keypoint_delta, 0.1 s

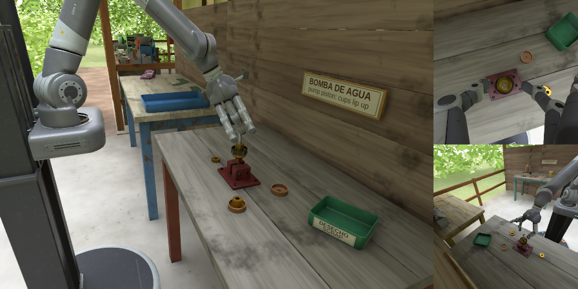R 80 302 871, 48 88 2, 5 0 -100, 62, tips 0 -44 176, 30 125 157, 0 41 179, -30 125 157. Camera 1334, 0 40 92, 100 -1 0

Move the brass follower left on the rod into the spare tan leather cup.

R500518500501500484499500516t500511500i500499500m500494499r500499501
